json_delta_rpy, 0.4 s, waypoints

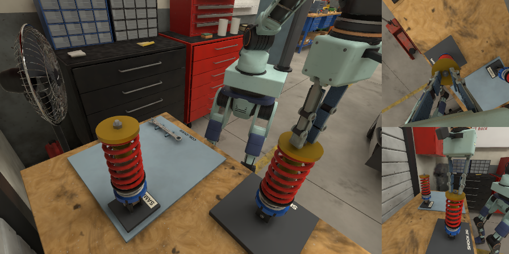R 605 237 320, 0 1 -100, 80 -60 -1, 29. Base. Camera 993 166 552, -73 -35 -59, -47 88 5

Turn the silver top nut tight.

{"arm": {"position": {"x": 0.6, "y": -1.0, "z": -0.3}, "rotation": {"roll": -0.3, "pitch": -0.4, "yaw": 41.3}}}
